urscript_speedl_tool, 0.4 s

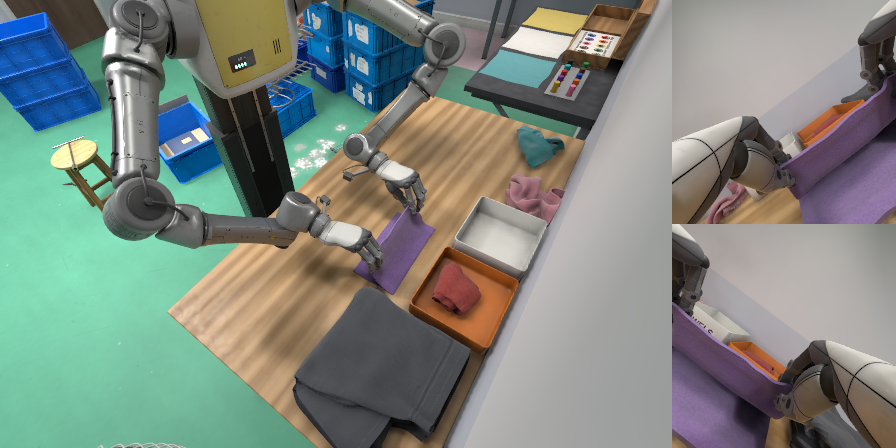R 44 728 462, 50 82 -29, 71 -58 -41, 0, tips 18 46 133, 25 61 135, 6 60 135, -11 55 131. L 165 728 629, 43 81 -39, -61 58 54, 0, tips 17 -42 136, 26 -55 136, 7 -54 137, -11 -51 131. Base. Camera 1601, -5 78 63, 100 7 0

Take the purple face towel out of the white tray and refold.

speedl(in_tool([0.003, -0.061, 0.024, -0.18, 0.01, 0.00]), a=5) # right
rq_move(255) # right
set_thumb([0.000, 0.000, 0.000]) # right
set_index([0.000, 0.000, 0.000]) # right
set_middle([0.000, 0.000, 0.000]) # right
set_ring([0.000, 0.000, 0.000]) # right
speedl(in_tool([0.006, 0.062, 0.021, 0.17, -0.02, 0.01]), a=5) # left
rq_move(255) # left
set_thumb([0.000, 0.000, 0.000]) # left
set_index([0.000, 0.000, 0.000]) # left
set_middle([0.000, 0.000, 0.000]) # left
set_ring([0.000, 0.000, 0.000]) # left
set_base([0.000, 0.000, 0.000])
